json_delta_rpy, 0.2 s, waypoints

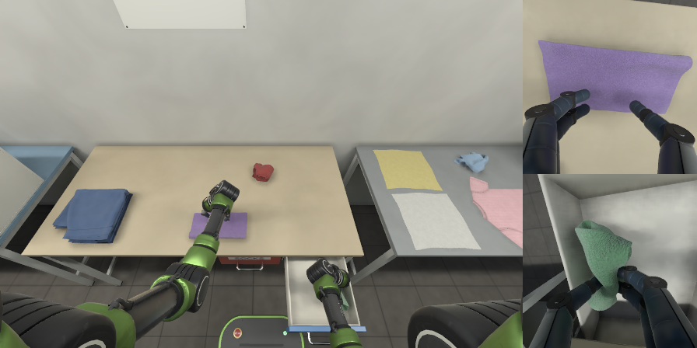R 300 -311 751, 0 -15 -99, 0 99 -15, 3, tips 0 -13 146, 12 9 147, -12 6 147. L 565 201 864, 6 0 -100, 0 100 0, 55, tips 0 37 146, 12 -36 146, -12 -36 146. Base. Head 0 52. Camera 108 0 1762, 62 0 -78, 0 -100 0

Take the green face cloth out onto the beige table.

{"right": {"position": {"x": -0.2, "y": -11.0, "z": 15.5}, "rotation": {"roll": 1.0, "pitch": 0.1, "yaw": 0.0}, "grip": 0.00, "thumb": {"thumb_x": 0.0, "thumb_y": 31.7, "thumb_z": -18.8}, "index": {"index_x": 0.0, "index_y": -24.1, "index_z": -13.0}, "middle": {"middle_x": 0.0, "middle_y": -24.1, "middle_z": -13.8}}, "left": {"position": {"x": 0.1, "y": 0.1, "z": -0.1}, "thumb": {"thumb_x": 0.0, "thumb_y": 0.3, "thumb_z": 0.0}, "index": {"index_x": 0.0, "index_y": 0.0, "index_z": 0.1}}, "base": {"forward": -0.1, "left": 0.0, "turn_left": 0.0}, "head": {"pan": 0.2, "tilt": 0.0}}
